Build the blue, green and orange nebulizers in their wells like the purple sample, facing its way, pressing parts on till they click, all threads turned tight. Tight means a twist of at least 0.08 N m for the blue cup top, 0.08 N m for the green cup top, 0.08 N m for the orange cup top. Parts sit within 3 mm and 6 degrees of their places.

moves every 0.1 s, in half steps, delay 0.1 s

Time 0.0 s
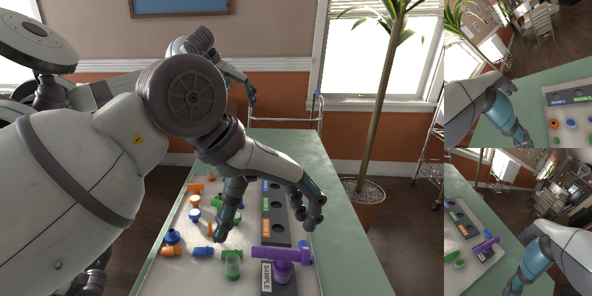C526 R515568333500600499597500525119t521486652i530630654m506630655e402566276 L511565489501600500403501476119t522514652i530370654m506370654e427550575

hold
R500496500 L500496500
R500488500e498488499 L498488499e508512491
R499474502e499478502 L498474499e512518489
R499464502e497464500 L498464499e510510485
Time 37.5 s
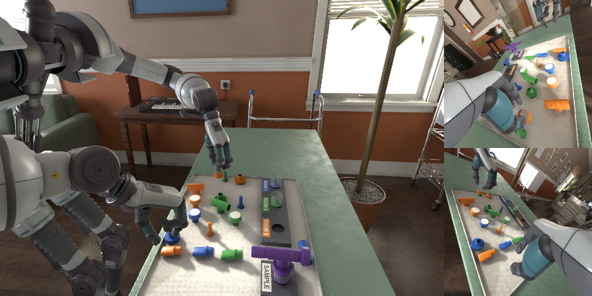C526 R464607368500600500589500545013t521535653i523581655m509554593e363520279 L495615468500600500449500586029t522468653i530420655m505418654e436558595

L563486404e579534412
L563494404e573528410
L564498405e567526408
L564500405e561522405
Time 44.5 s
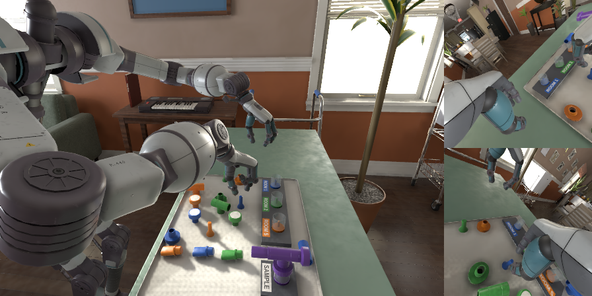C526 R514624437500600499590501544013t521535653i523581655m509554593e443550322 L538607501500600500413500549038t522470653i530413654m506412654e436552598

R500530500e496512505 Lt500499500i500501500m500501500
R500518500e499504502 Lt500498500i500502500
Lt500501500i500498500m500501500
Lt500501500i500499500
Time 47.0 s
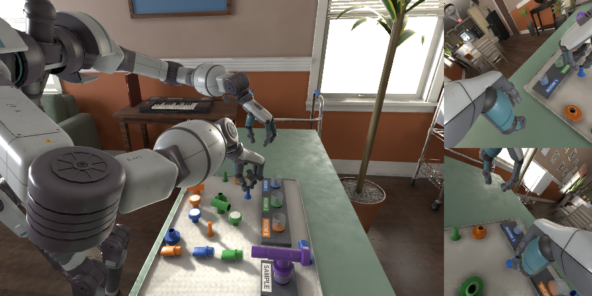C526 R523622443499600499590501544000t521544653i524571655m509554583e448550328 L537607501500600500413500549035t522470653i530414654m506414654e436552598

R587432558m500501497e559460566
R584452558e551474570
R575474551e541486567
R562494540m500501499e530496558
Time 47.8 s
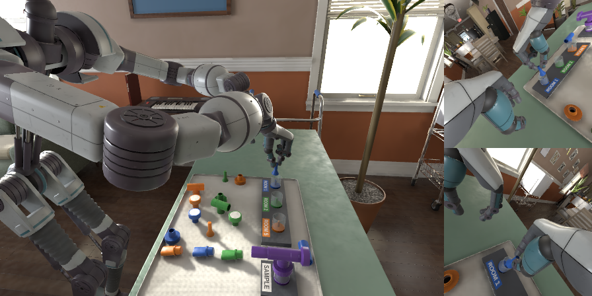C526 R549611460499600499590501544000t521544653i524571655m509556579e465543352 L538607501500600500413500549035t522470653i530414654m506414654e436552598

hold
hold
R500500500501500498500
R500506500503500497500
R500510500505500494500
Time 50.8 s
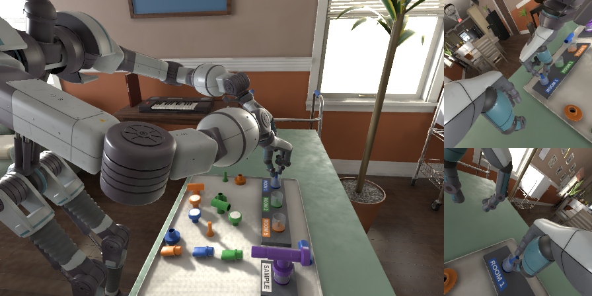C526 R549621460503600502590497544002t521542653i524572655m509556579e462550352 L537607501500600500413500549035t522470653i530414654m506414654e436552598

Rt500494500i499507500m500500502
Rt500493500i499508500m500500505
Rt500496500m500499505
Rm500499509
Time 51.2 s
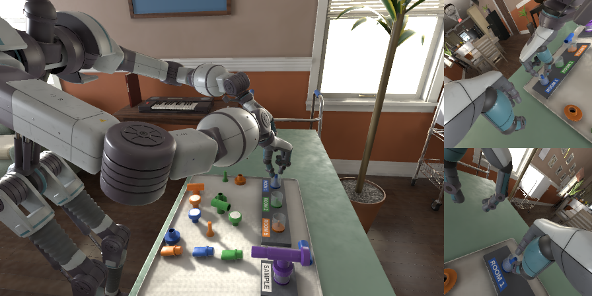C526 R549621460503600502590497544010t521536653i523578655m509555581e462550352 L537607501500600500413500549035t522470653i530414654m506414654e436552598

Rm500500505
Rm500501505
Rm500500503
Rm500500503
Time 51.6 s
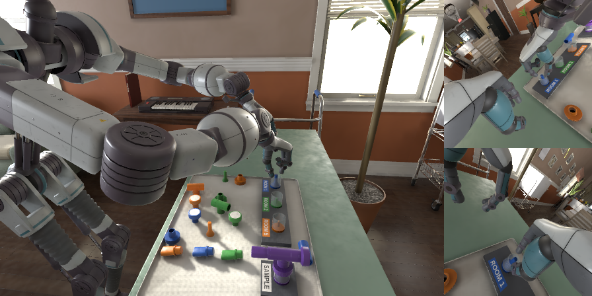C526 R549621460503600502590497544013t521535653i523581655m509555589e462550352 L537607501500600500413500549035t522470653i530414654m506414654e436552598

R500498500
R496496502m500500502
R481486508500496500500e501488493
R462474515500494500500e500484487
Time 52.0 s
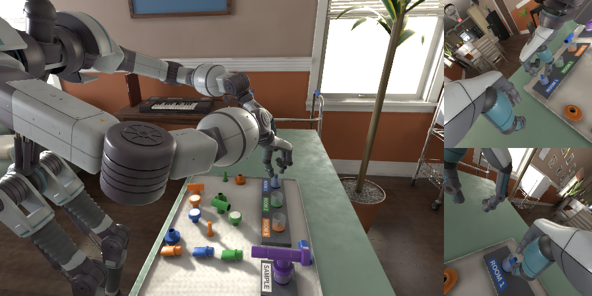C526 R549621460503600502590497544013t521535653i523581655m509555592e462550352 L538607501500600500413500549035t522470653i530414654m506414654e436552598

R439472525500490500500e497486485
R417482536500486503500e496496486
R406486540499484504500e496498489
R399488542497484503500e496500492
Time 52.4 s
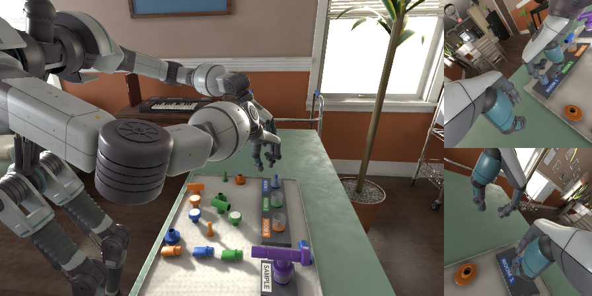C526 R537616465502600502587497550013t521535653i523581655m509555593e462547349 L538607501500600500413500549035t522470653i530414654m506414654e436552598

R398490543499484502500e497502497
R398500543497484503500e499508502
R409516539499484504500e499516507
R421528534499486504500e497522510
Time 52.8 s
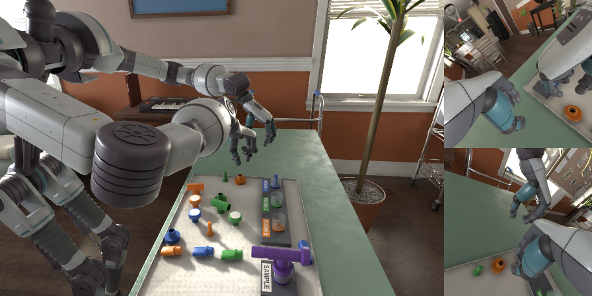C526 R516614474501600501580499559013t521535653i523581655m509555593e461548348 L537607501500600500413500549035t522470653i530414654m506414654e436552598

R444528524499490502500e495520509
R465522515499494502500e497514507
R484512507e500506503
hold
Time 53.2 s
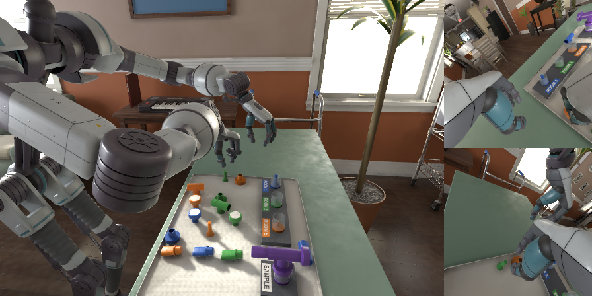C526 R503619479500600500576500565013t521535653i523581655m509555593e460552350 L538607501500600500413500549035t522470653i530414654m506414654e436552598

R500500500
hold
hold
R497504503
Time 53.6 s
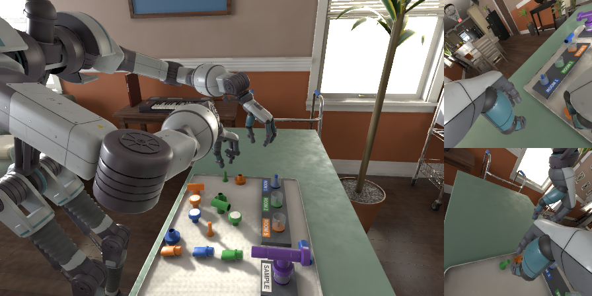C526 R503620480500600500576501566013t521535653i523581655m509555593e461553350 L538607501500600500413500549035t522470653i530414654m506414654e436552598

R495510506
R494520508
R495530506
R497538503
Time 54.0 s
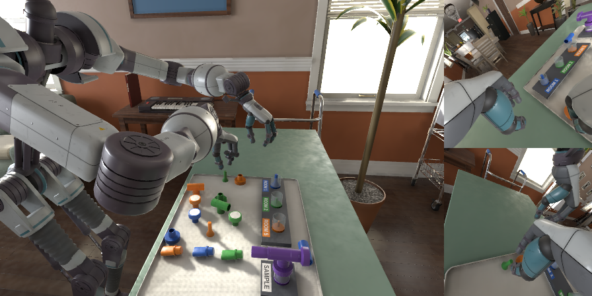C526 R502623481500600500576501565013t521535653i523581655m509555593e460554351 L537607501500600500413500549035t522470653i530414654m506414654e436552598

R499540502
R499530502e495514503
R500520500e497506500
R500508500e498500499
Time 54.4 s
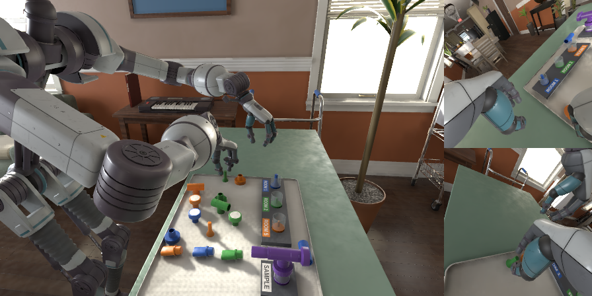C526 R501630481499600500576501565013t521535653i523581655m509555593e459559352 L538607501500600500413500549035t522470653i530414654m506414654e436552598

hold
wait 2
Ri500498500
Rt500504500i500494500
hold
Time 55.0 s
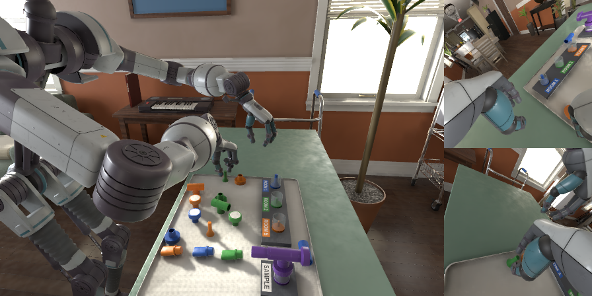C526 R501631481500600500576501565013t521535653i523581655m509555593e459559352 L537607501500600500413500549035t522470653i530414654m506414654e436552598

Ri501494500
Rt500503501i501494500
Rt500503501i501494500
Rt500504500i501494500
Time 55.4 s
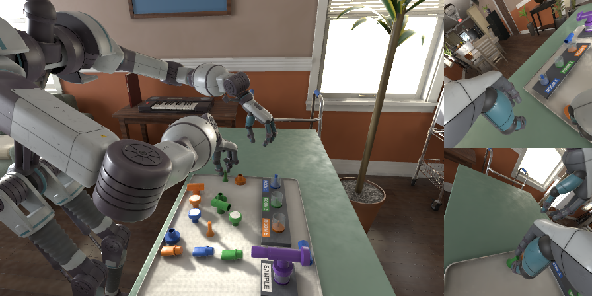C526 R501631481500600500576501565005t521539653i524574655m509555593e459559352 L537607501500600500413500549035t522470653i530414654m506414654e436552598

Rt500506500i500494500
Rt500504499i500497499
Rt501507498i501494497m500500498
Rt501511496i502490495m500499496
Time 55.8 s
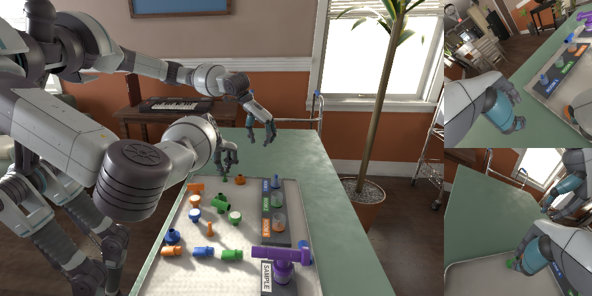C526 R501631481500600500576500565000t521541654i524570656m509555593e459559352 L537607501500600500413500549035t522470653i530414654m506414654e436552598

Rt502512496i502490495
Rm500500496
R501494498i502489496m500500496
R504484495m500500496
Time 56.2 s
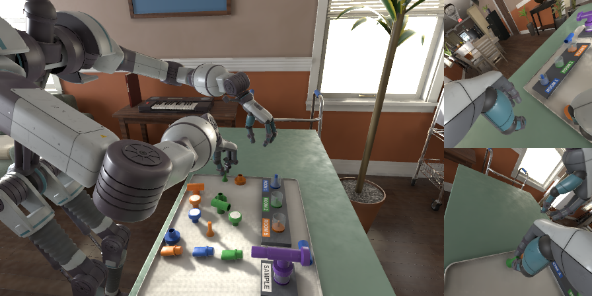C526 R501631481500600500576501565000t521543653i525570655m509554588e459559352 L538607501500600500413500549035t522470653i530414654m506414654e436552598

R515468484m500500496
R526454472
R539436455m500500496e503448461
R549426439e501436452
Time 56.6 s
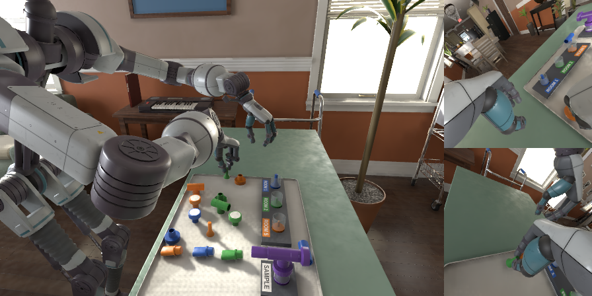C526 R504625478500600500576500565000t521543653i525570655m509554583e459555349 L538607501500600500413500549035t522470653i530414654m506414654e436552598

R561416431m500501497e496430448
R565418426e490432448
R567426423500500500500e488438451
R567438423e487448456
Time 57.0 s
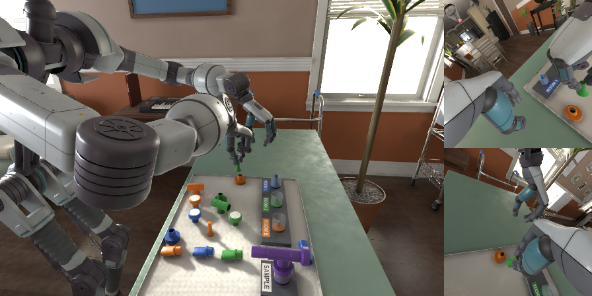C526 R516608464500600500575500566000t521543653i525570655m509555580e458541339 L538607501500600500413500549035t522470653i530414654m506414654e436552598

R566462425m500501499e485464462
R566486425e482480468
R566518425e482498475
R563542425e484512482
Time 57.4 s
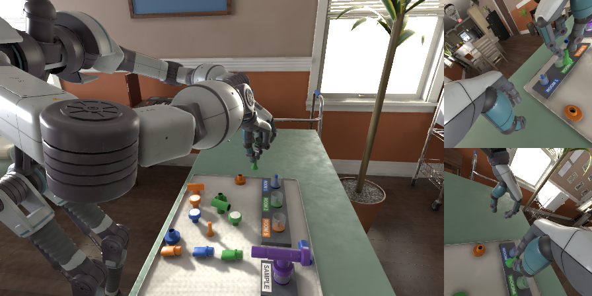C526 R529599449500600500575500566000t521543653i525570655m509556579e455533331 L537607501500600500413500549035t522470653i530414654m506414654e436552598

R556552434e487518487
R547548445501500498500e491518492
R533534462e494512495
R519522477
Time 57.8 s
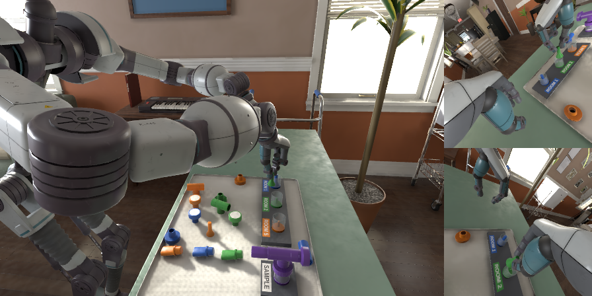C526 R541608435500600501575500566000t521543653i525570655m509556579e453536329 L538607501500600500413500549035t522470653i530414654m506414654e436552598

R508512491
R503504497
hold
hold
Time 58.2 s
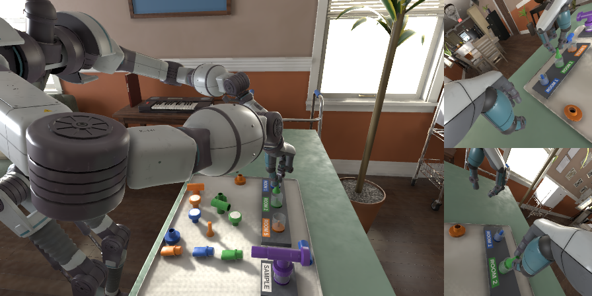C526 R544612432500600501575499566000t521543653i525570655m509556579e452537328 L537607501500600500413500549035t522470653i530414654m506414654e436552598

hold
R500504503
R502508504497500500500
R502512504
R502512501
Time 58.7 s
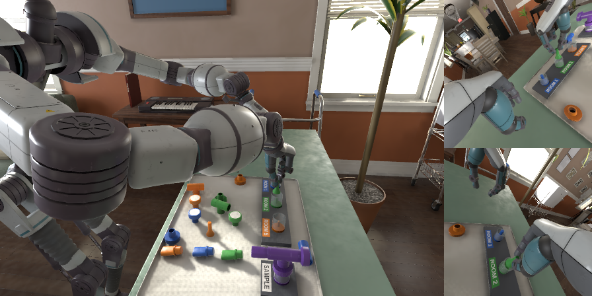C526 R544613432500600500575500566000t521543653i525570655m509556579e453538329 L537607501500600500413500549035t522470653i530414654m506414654e436552598

R501512498
R501510498t503509498
R501510498
R500512500
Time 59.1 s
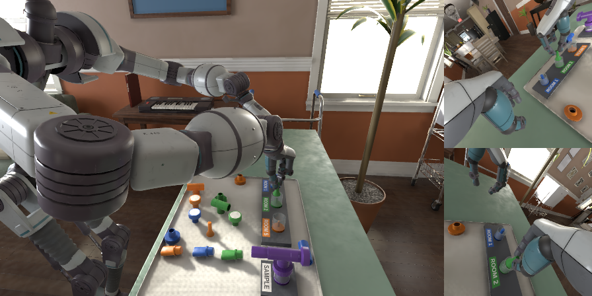C526 R544615432500600500575500566000t521543653i525569655m509556579e453539330 L537607501500600500413500549035t522470653i530414654m506414654e436552598

R500512500
R500512500
R500510500
R500510500
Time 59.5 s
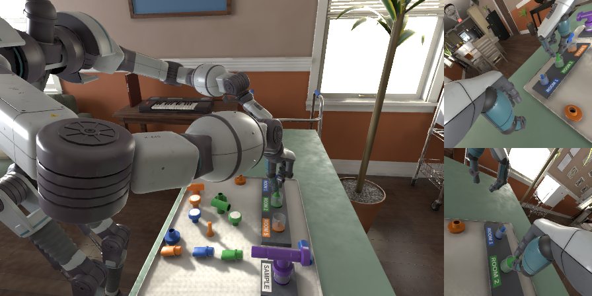C526 R544617432500600499575500566000t522542653i525569655m509556579e453540330 L537607501500600500413500549035t522470653i530414654m506414654e436552598

R500510500
R500512500
R500512500
R500512500
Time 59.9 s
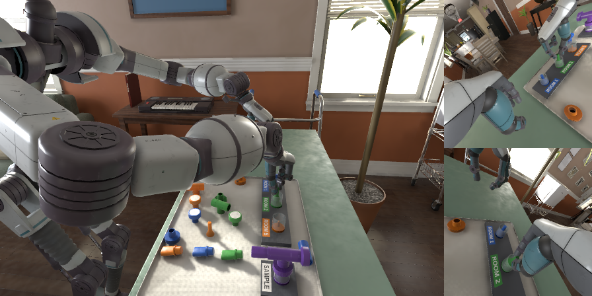C526 R544620432500600500575500566000t522542653i525569655m509556579e453541331 L537607501500600500413500549035t522470653i530414654m506414654e436552598

hold
hold
hold
Rt501506498i501493498
Rt500501500i500499500
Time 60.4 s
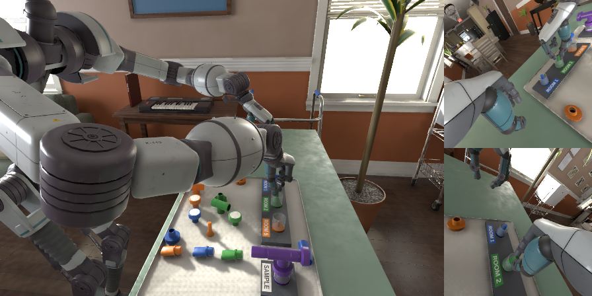C526 R544621432500600500575500566000t522542653i525569655m509556579e453542331 L537607501500600500413500549035t522470653i530414654m506414654e436552598

Rt500499500i500501500
hold
Rt500499500i500501500
Rt500499500i500501500
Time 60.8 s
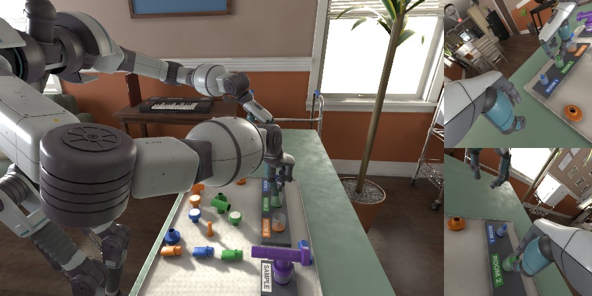C526 R544621432500600499575500566002t521541653i525571655m509556579e453542331 L537607501500600500413500549035t522470653i530414654m506414654e436552598

Rt500496500i499504500
Rt500493500i498509500m500499506
Rm500499504
Rt500497500i499506500m500500506
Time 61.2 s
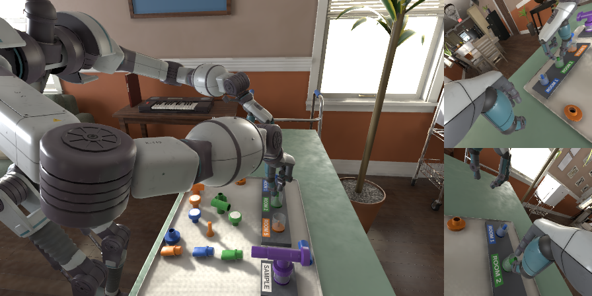C526 R544621432500600499575500566008t521537653i524575655m509556580e453542331 L537607501500600500413500549035t522470653i530414654m506414654e436552598

Rm500497506
Rm500497506
Rm500499505
hold
